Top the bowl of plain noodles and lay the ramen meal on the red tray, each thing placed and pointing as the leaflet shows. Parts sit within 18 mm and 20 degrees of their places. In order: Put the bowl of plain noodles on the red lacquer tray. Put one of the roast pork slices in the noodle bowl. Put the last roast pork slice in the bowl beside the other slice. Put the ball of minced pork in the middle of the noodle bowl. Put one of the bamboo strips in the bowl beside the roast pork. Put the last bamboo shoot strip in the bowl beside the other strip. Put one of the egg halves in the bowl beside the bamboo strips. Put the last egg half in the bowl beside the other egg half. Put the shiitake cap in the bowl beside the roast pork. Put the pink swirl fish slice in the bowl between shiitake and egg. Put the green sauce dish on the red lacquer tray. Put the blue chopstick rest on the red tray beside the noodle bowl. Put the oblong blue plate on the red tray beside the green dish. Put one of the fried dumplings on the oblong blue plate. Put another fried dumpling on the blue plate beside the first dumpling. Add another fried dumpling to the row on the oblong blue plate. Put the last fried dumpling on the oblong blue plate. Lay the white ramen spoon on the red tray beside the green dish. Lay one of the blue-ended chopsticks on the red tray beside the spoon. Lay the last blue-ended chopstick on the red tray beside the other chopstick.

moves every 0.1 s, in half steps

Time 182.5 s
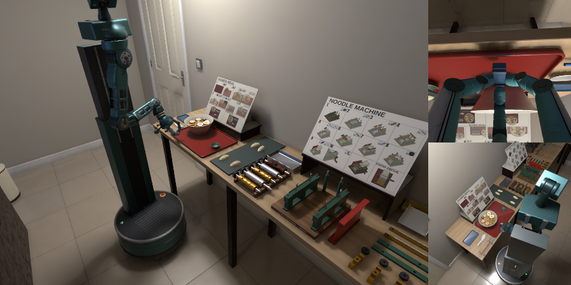C530 R431692620549581532486471595017t500482652i516509651m488507650e363643564

R503502508500498500500i498497499 B500500500
R513510529500494500500i498497499
R521520548500492500500i498497499
R526536554500490500500i498496499
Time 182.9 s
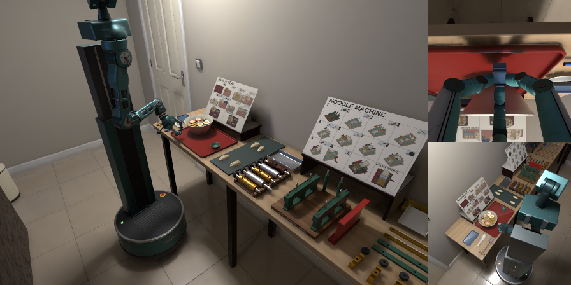C530 R434695626548581534483471594017t500482652i516509652m488507650e366644568

R521544548500490500500i497496499
R511542526t500503499i496495498m501499499
R503530508t500502500i498497499m501499500
R499516498t500501500i500499500m501500500
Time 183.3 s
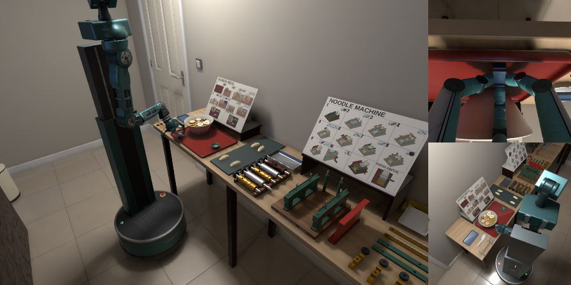C530 R437703632547581536479471593016t500481652i515509652m489506650e370645573

Rt500499500i501501500m499501501
Rt500499499i502501499m498501500
Rt500498499i502501499m497502500
Ri501501500
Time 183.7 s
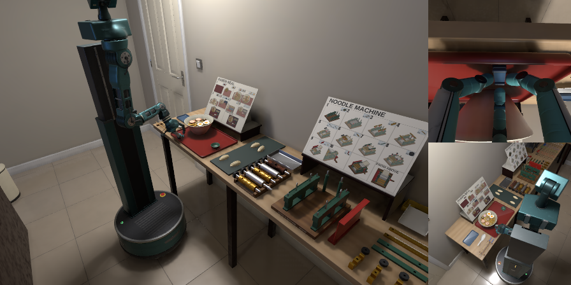C530 R437704632547581536479471593020t500480651i517510651m487508650e369645573

Rt500499500m497502500
Rt500499501i501501501m496502502
Rm496502502
Rt500499501m496502502
hold
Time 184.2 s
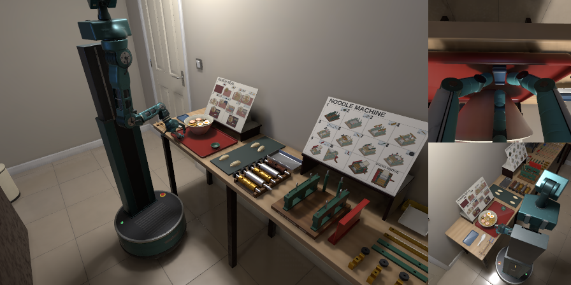C530 R436704632547581536479471593026t500478652i519511652m482510652e369645573

R500492500t500498500i502501500m497502500
R497468499500498500500
R493448505499490503500t500496500i503502500m497502500
R480442533494470506500t500492500i507504500m493504500
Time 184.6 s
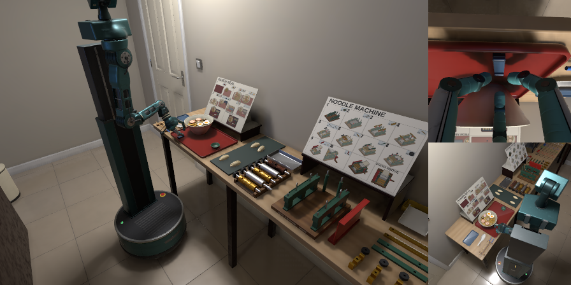C530 R436699632546581536478471593030t500477652i520512652m480512652e369645572

R465452561489450510500t500496500i504502500m497502500
R452470579483434512500t500493500i507504500m493504500
R445488585479424514500t500497500i503502500m497502500
R451498590476418511500t500492500i507504500m493504500
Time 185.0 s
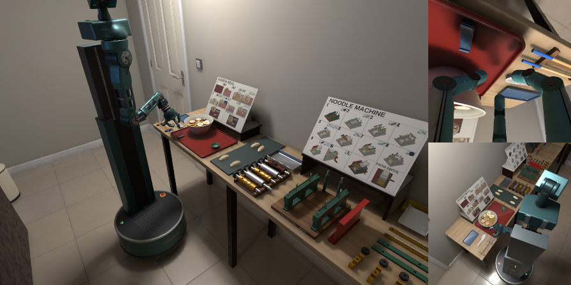C530 R427691645523588542445476580044t500469652i526515652m474515652e374646579

R461500593477414506500t500489500i510506500m490506500
R476498593475414502500t500485500i514508500m486508500
R491498594474414499500t500483500i516509500m484509500
R509500597475414494500t500482500i516509500m484509500
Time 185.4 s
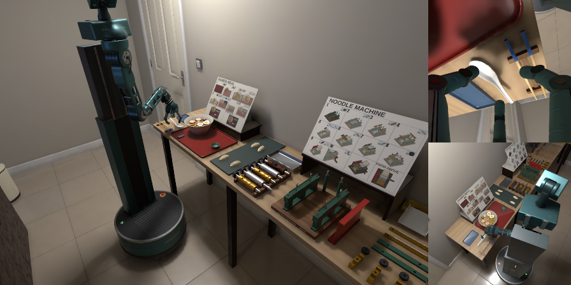C530 R419691668494596527405486529077t500453653i540523653m460523653e382645597

R522500598478414491500t500482500i516509500m484509500
R533498599480416486500t500482500i516509500m484509500
R541498596483422483500t500483500i516509500m484509500
R543500591488432483500t500483500i516509500m484509500
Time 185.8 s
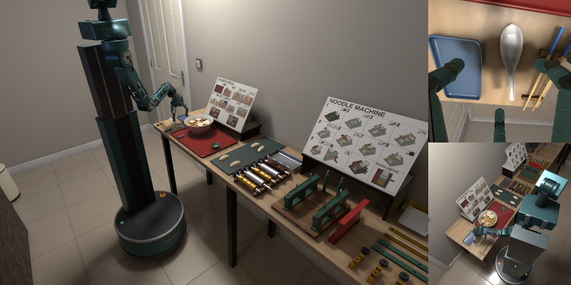C530 R425691688492600506405494469122t500430653i560535653m440535653e389637618

R540500581493444486500i513508499m487508499
R534500564496460489500t500493500
R524500544499476492500t500495500i503502500m497502500
R512500521
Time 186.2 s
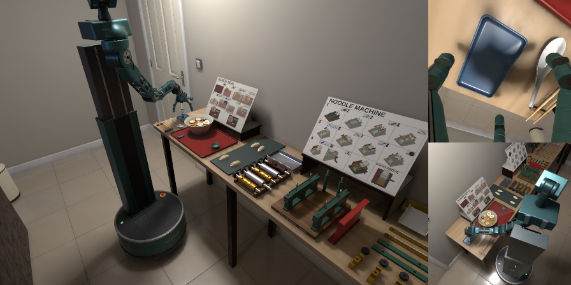C530 R433691703500600499419499441148t500417653i573542652m427542652e395628631

R504500505502498499500t500499499
Rt500501500
hold
hold
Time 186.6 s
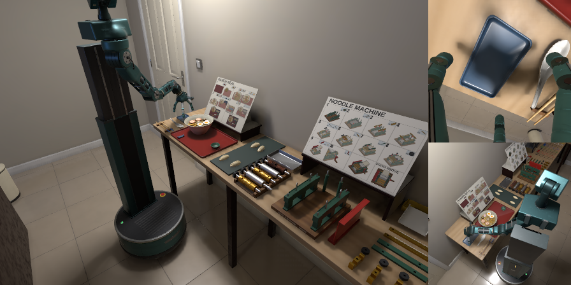C530 R433691703500600500420500440148t500416652i573542653m427542653e395628632

R500526500
R500552500
R500560500
R501554502
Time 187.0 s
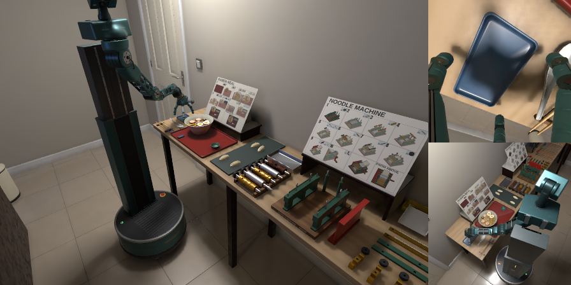C530 R433700703500600499420500441148t500416653i573542653m427542653e396627633

R500542500
R499528498
R500512500
hold
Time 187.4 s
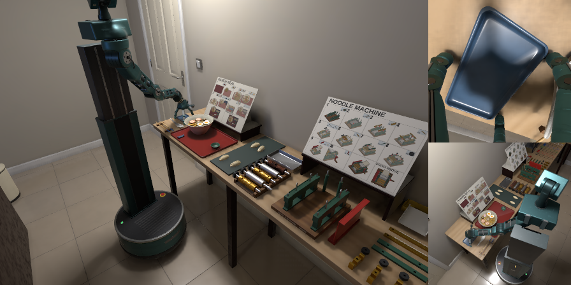C530 R433706703500600500420500441148t500416653i573542653m427542653e397624636

hold
Rt500503500i498499500m502499500
Rt500505500i496498500m504498500
hold
Rt500504500i497498500m503498500
Rt500503500i497498500m504498500
Ri497498500
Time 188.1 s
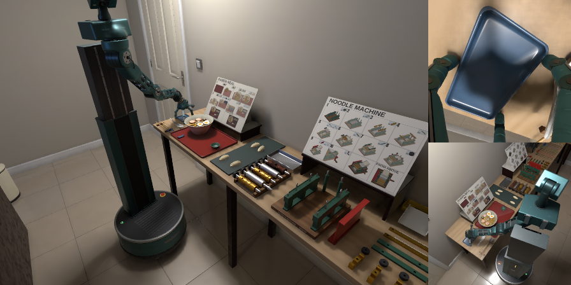C530 R433706703500600500420500441137t500423653i567538653m434538653e396625636

Rt500502500i497498500m503498500
R500500500t500502500i497498500m503498500
Rt500503500i497498500m504498500
Rt500503500i501501500
R500500500t500498500m504498500
Rm504498500
Rt500501500i499499500m501499500
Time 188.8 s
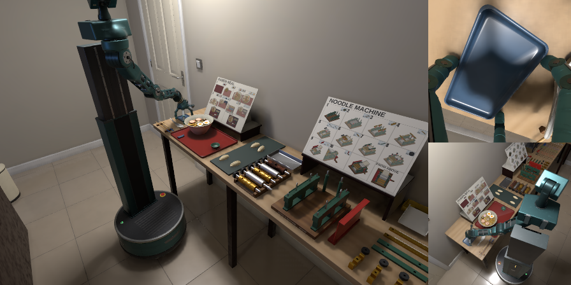C530 R433706703500600500420500440134t500423653i566538653m437536652e396625636

Rt500508501i491495502m507496502
Rt500514502i484491503m514492503
Rt500516502i481489502m520489502
Rt500516502i484491502
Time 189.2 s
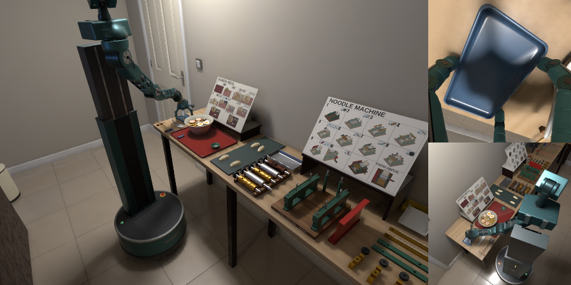C530 R433706703500600500420500441125t500425653i560535654m441534654e396625636

Rt500519502
Rt500518502i489493501m514491501
Ri489493501m514491501
Ri489493501m513490501
R500496500i489493501m513490501
R500474494i490492501m513490501
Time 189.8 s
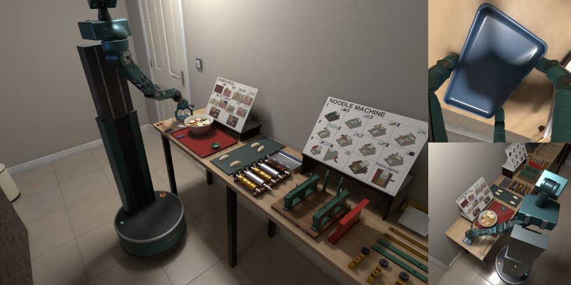C530 R433706703500600500420500441123t500424652i558534654m443533654e396625635

R499448485500502500500i490492501m513489501
R499428467500504500500i490492501m512489501
R497418450500506500500i490492501m512489500
R497416437500506500500i490491501m512488500
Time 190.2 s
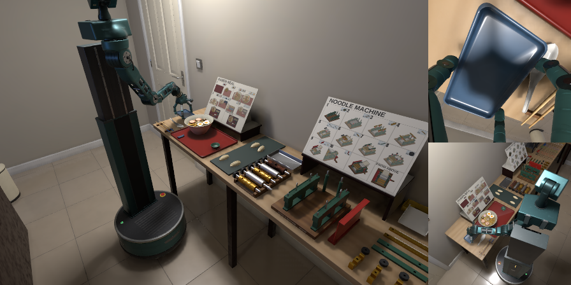C530 R433690695500600500418500443123t500424652i558534654m443533654e393633625

R497416431500508500500i491491501m511488500
R497418431498508501500t500519502i491491501m511488501
R497420433498506501500i491491501m510487501
R497432444498506501500i491490501m510487501
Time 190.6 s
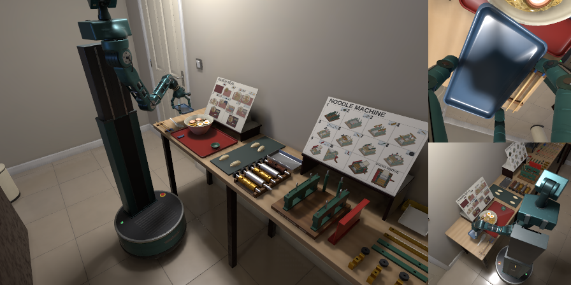C530 R432673681500600501415501447123t500424652i558534654m443533653e391638616

R498446454i492490501m510487501
R499466473i492490501m510486501
R500488489i492490501m510486501
Ri493490500m510486500
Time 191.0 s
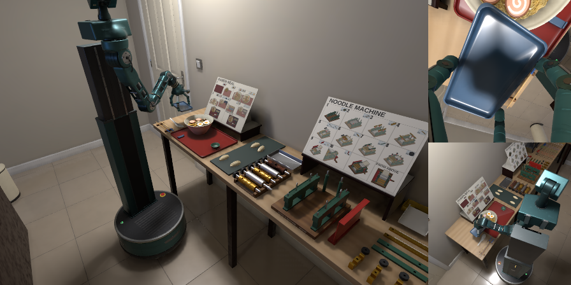C530 R432667676500600500414500448123t500424652i558534654m443533653e391639613

Ri493490500m509486500
Ri494490501m509486501
Rt499519502i494490501m509486501 B505500501
Rt499519502i494490501m509485501 B517500504
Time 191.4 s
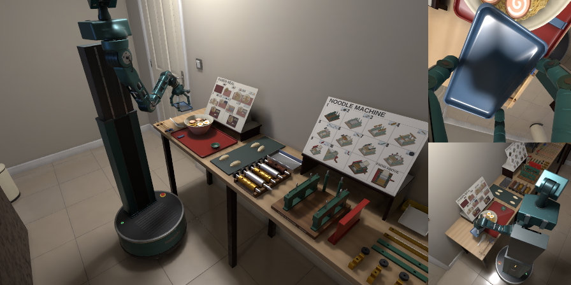C530 R432667675500600500414500448123t500424652i558534654m443533653e391639613

Rt499519502i494490501m509485500 B531500507
Rt499519502i495490501m509485500 B543500510
Rt499519502i495490501m509485501 B553501512
Rt499519502i495490501m508485501 B559501514
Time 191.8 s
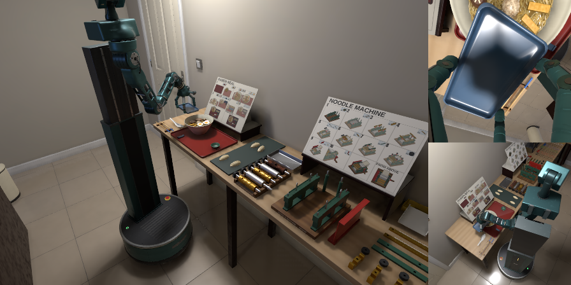C530 R445667665500600500416500446123t500424652i558534654m443533653e404639603

Rt499520502i495490501m508485501 B562501514
Rt499520502i495490501m509485501 B562501513
Rt499520502i496489501m509486501 B559501513
Rt499520502i496489501m509486501 B551501511
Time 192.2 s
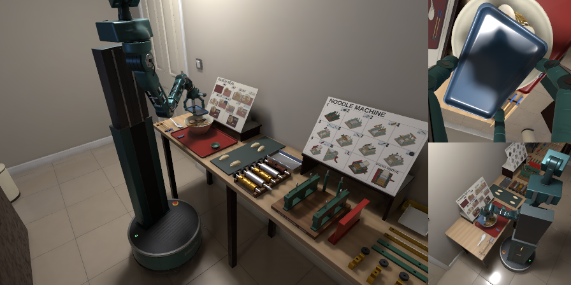C530 R462667651500600500418500442123t500424652i558534654m443533653e423639588

Rt499520502i496489501m509486501 B541500508
Rt499520502i496489501m509486501 B529500505
R493498505t499520502i496489501m509486501 B515500503
Rt499520503i496489501m509486501 B509500501
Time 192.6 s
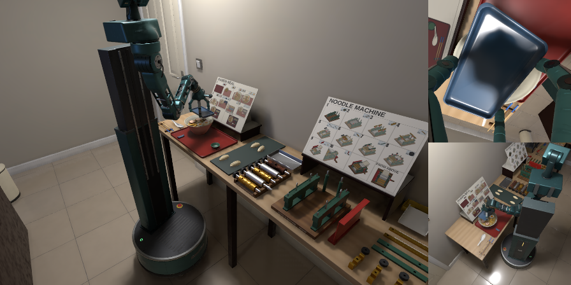C530 R470667645499600500419499441123t500424652i558534654m443533653e434639580

Rt499520503i497489501m509486501 B518500499
Rt499520502i497488501m509486501 B533500499
Rt499520502i497488501m509486501 B546500500
Rt499520502i497488501m509486501 B551500500
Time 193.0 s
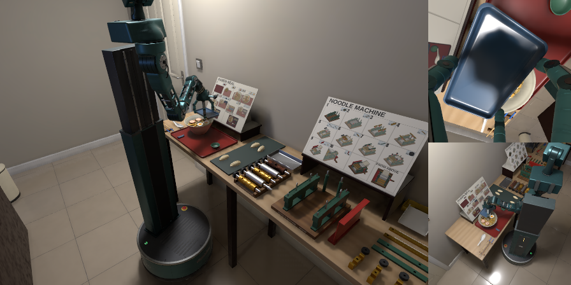C530 R481667637500600500419500441123t500424652i559534654m443533653e444639573

Rt499520502i497488501m509486501 B548500500
Rt499520502i497488501m509486501 B538500500
Rt499520502i497488501m509486501 B522500500
Rt499520502i497488501m509486501
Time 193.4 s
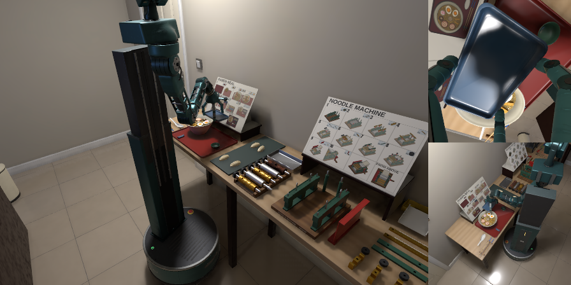C530 R493667628499600500419499441123t500424652i559534654m443533653e457639563

Rt499520502i497488501m509486501
Rt499520502i497488501m509486501
Rt499520502i497488501m509486501
Rt499520502i497488501m509486501
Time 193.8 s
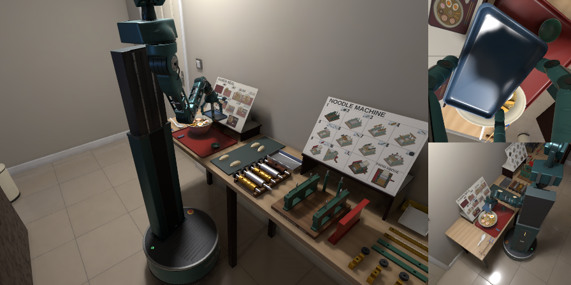C530 R492667629500600500419500441123t500424652i559534654m443533653e457639564

Rt499520502i497488501m509486501
Rt499520502i497488501m509486501
Rt499520502i497488501m509486501
Rt499520502i497488501m509486501
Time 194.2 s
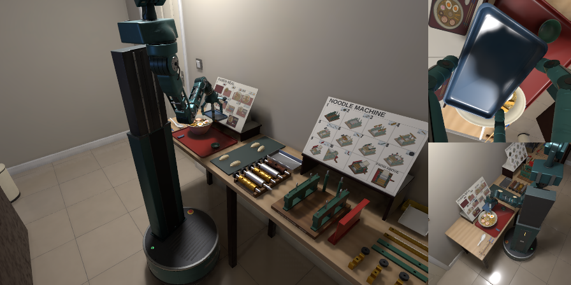C530 R492667629500600500419500441123t500424652i559534654m443533653e457639563

Rt499520502i497488501m509486501
R505502490t499520502i497488501m509486501
R513510476t499520502i497488501m509486501
R520518461t499520502i497488501m509486501
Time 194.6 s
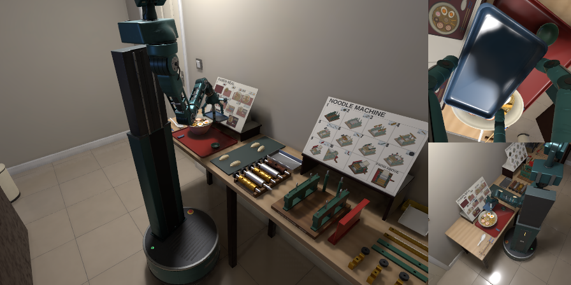C530 R494669626500600500419500441123t500424652i559534654m443533653e457640562

R524526447t499520502i497488501m509486501
R526534436t499520502i497488501m509486501
R526538431502498499500t499520502i497488501m509486501
R523548439t499520502i497488501m509486501
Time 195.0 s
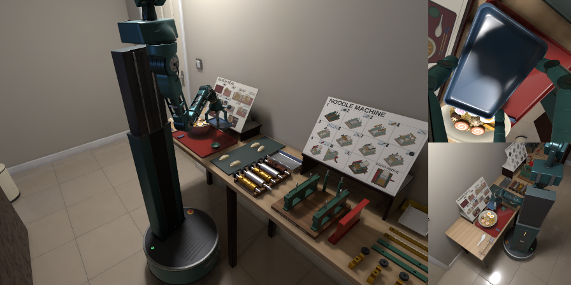C530 R499677612500600501420500441123t500424652i559534654m443533653e455643550

R519562457499498498500t499520502i497488501m509486501
R512574481t499520502i497488501m509486501
R507578502t499520502i497488501m509486501
R503576514t499520502i497488501m509486501
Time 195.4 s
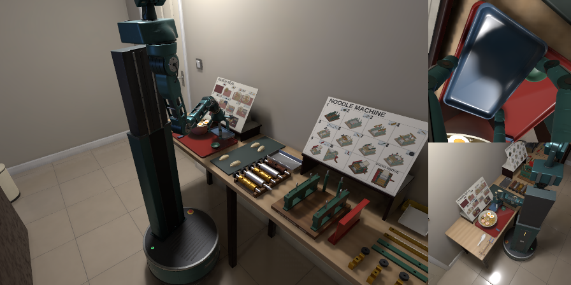C530 R502693609500600500420500440123t500424652i559534654m443533653e452645544

R501568515t499520502i497488501m509486501
R501554510t499520502i497488501m509486501
R501538504t499520502i497488501m509486501
R500522500t499510502i498495501m505493501
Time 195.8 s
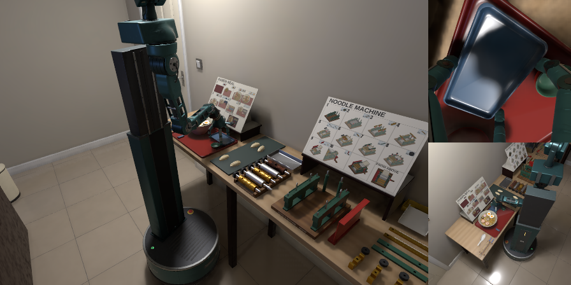C530 R502704611500600500420500440123t500424652i559534654m443533653e453645545

Rt500501500i500500501m500500501
R498502501t500499500i501500500m499500500
Rt500499500i501501500m499501500
Rt500499501i502501500m498501500
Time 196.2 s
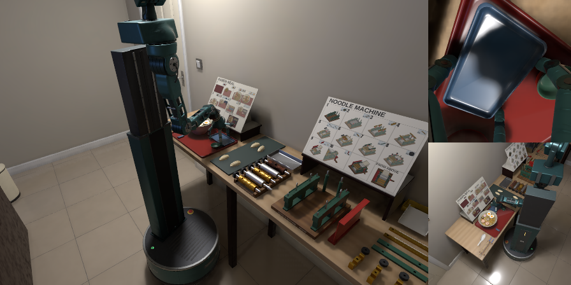C530 R502705611501600500420500440127t500422652i560534654m441534653e453645544

Rt500498500i503502500m497502500
Rt500497500i507504499m492505499
Rt500498500i508505499m491505499
Ri506503498m495503499
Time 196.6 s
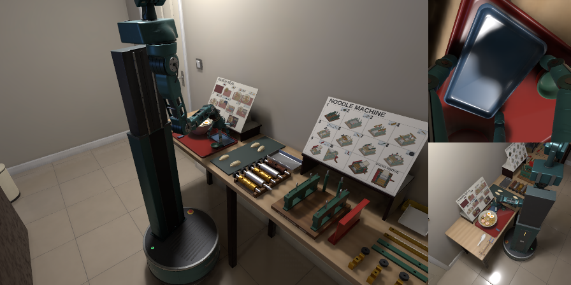C530 R502704611501600500420501440139t500422653i567539653m433539653e453645544

Rt500499499
Ri499500499
hold
Rt500500499
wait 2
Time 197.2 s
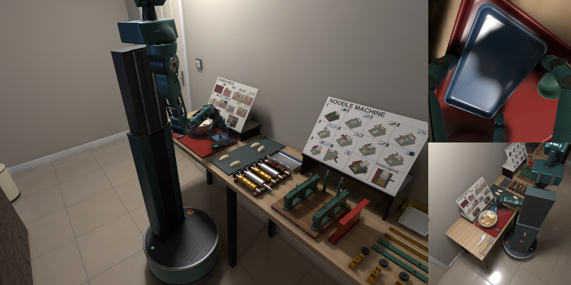C530 R502704611501600500420501440139t500422652i567539652m433539652e453645544

R496478489
R492458473500502500500
R511456447500512500500t500501501
R535462426498524501500
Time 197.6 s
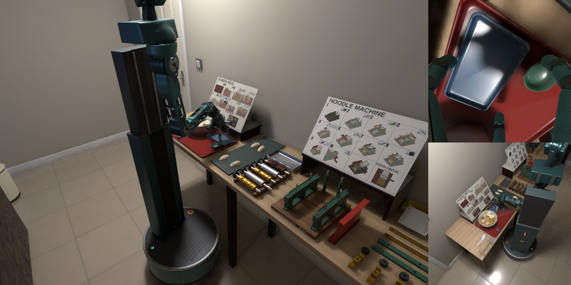C530 R501699607501600500419501441139t500422651i567539652m433539652e451645540

R557468420499530503500
R571472426500532500500t500503500i497498500m502499500
R580474433500534500500t500509500i492496500m507496500
R587476441498536501500t500512500i489494500m510494500
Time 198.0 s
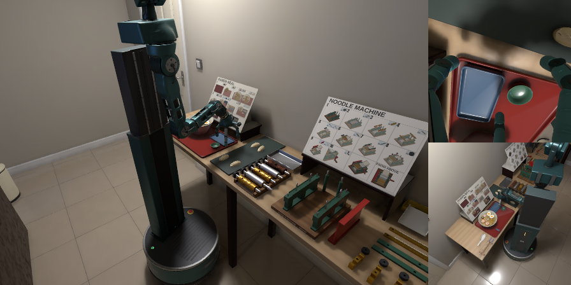C530 R516691589500600501407500464131t500426652i564537652m436537653e452645538

R594480454497538499500i489494500m510494500
R600484464497540499500t500506500i489494500m510494500
R605488479499534498500t500504500i489494500m510494500
R607494496499526498500t500505500i489494500m510494500
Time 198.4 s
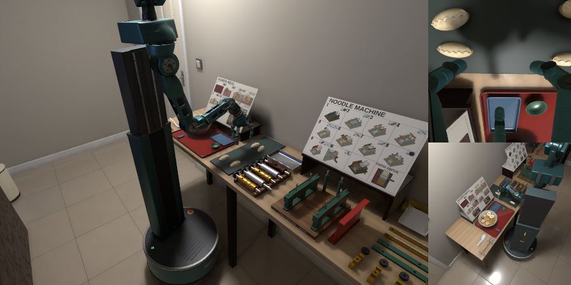C530 R537688581500600501400500491104t500436652i550529652m448530652e465642545

R600500513499516498500t500507500i489494500m510494500
R590502525499508498500t500508500i489494500m510494500
R571504528t500509500i490494500m510494500
R549504525t500509500i490494500m510494500
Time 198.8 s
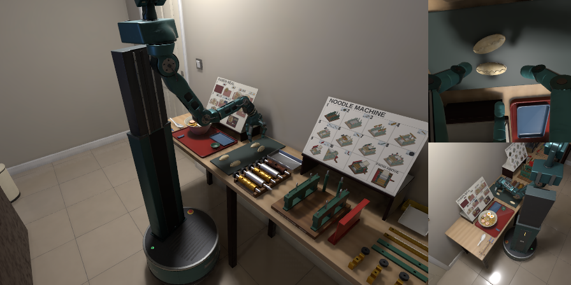C530 R557688585500600500400500499079t500446652i538522652m460523653e482635552

R524502515t500509500i496498500m510494500
Rt500512500i496498500m504497500
R498500501t500512500i497498500m504498500
Rt500508500i499500500m501500500
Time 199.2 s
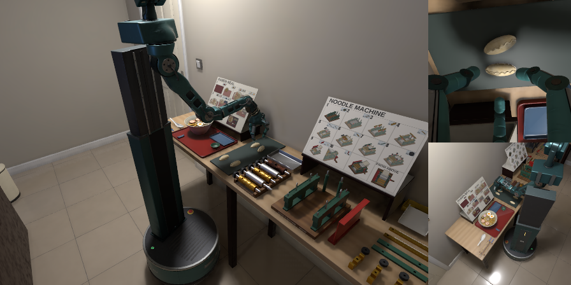C530 R560689587500600500400500499060t500459653i532518652m468518653e485633554

Rt500502499i493496498m508496498
Rt500501500i499500500m501500500
R500506500t500502500i499499500m501499500
R500528500t500506499i496498499m504498499
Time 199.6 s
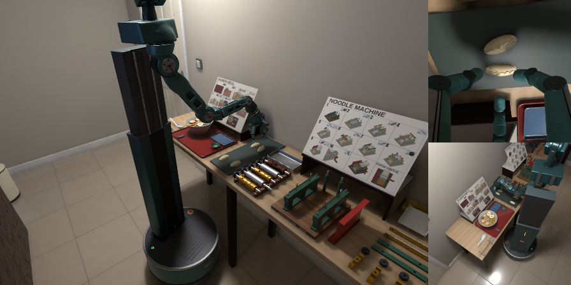C530 R560689587501600500400501498053t500463652i529517652m471517652e484633554

R497552499500498500500t500502500i501501500m499501500
R497560499t500501500i498499500m501499500
R497554499i503502501m497502501
R500540500500500500500i502501501
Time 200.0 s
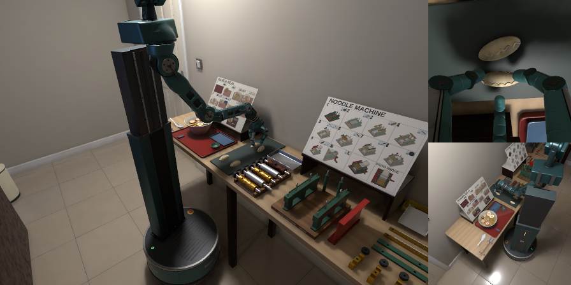C530 R559701587500600500400500498049t500465652i528516652m472516652e485632554

R500528500
hold
R500502500
hold
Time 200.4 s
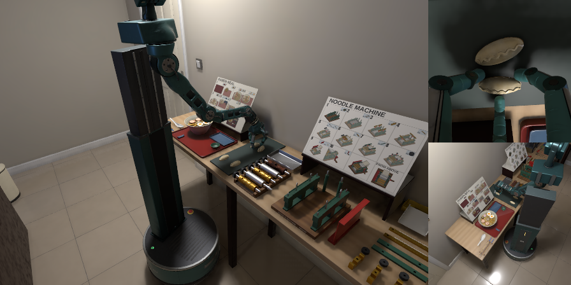C530 R559704587500600500400500498052t500465652i530517652m471517652e486632555

Rt500504500i496497500m504498500
hold
Rt500504500m504498500
Rt500504500i496497500m504498500
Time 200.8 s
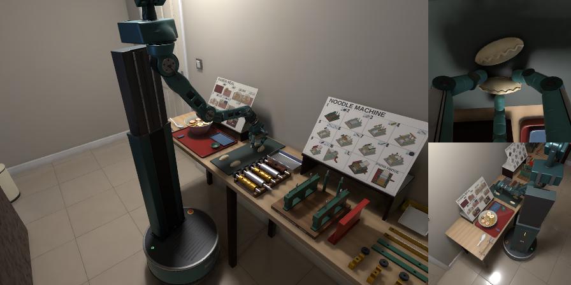C530 R559704587500600500400500498043t500470652i526515652m474515652e486632555

Rt500504500i496498500m504498500
Rt500504500i496498500m504498500
Rt500504500i496497500m504498500
Rt500499500i499499500m501499500
Rt500503499i495497498m505497498
hold
